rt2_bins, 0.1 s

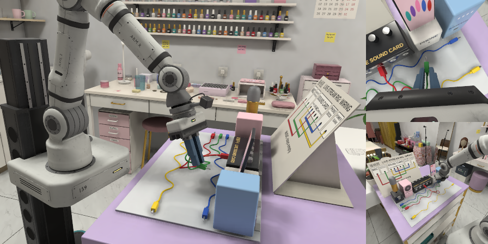R 539 54 79, 40 -4 -92, -9 -100 0, 11. Camera 857 -530 412, -50 80 -32, 84 54 3

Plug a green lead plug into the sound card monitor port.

0 130 137 125 129 128 145 255
